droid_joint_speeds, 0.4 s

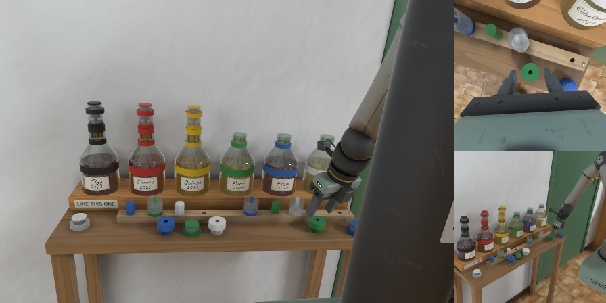R joints 32 36 18 127 25 3 -64, 496 -84 803, 32 11 -94, 35 -94 0, 54. Torso joints 497. Base. Camera -205 273 1228, 92 -14 -35, -13 -99 6

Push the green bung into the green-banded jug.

[0.01, 0.04, 0.01, -0.01, -0.01, -0.03, 0.00, 0.51, 0.000, 0.000, 0.000, 0.000]
